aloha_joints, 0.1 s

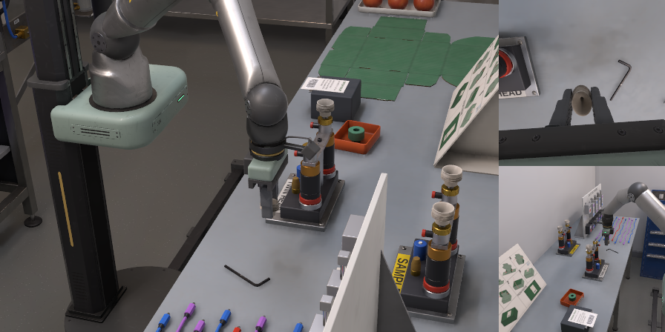R joints 19 47 -26 86 24 52 -52, 520 -345 113, 0 0 -100, 0 -100 0, 25. Torso joints 528. Base. Camera 940 -1644 999, -29 82 -50, 95 31 -4
[0.332, 0.825, -0.446, 1.505, 0.416, 0.904, -0.914, 0.23, 0.528, 0.000, 0.000, 0.000]

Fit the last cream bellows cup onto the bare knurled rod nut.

[0.265, 0.749, -0.491, 1.507, 0.394, 0.986, -0.867, 0.16, 0.528, 0.000, 0.000, 0.000]
